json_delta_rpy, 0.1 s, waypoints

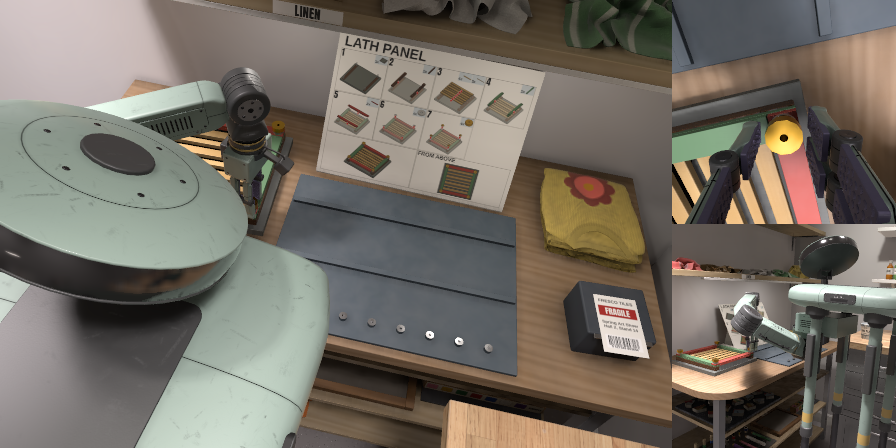R 529 55 883, 0 1 -100, -99 12 0, 37. Base. Camera -114 -239 1682, 62 12 -77, 28 -96 8

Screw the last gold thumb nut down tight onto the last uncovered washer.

{"arm": {"position": {"x": 0.1, "y": -0.1, "z": -0.1}, "rotation": {"roll": 0.0, "pitch": 0.0, "yaw": 28.0}}, "base": {"forward": 0.1, "left": -0.2, "turn_left": 0.0}}
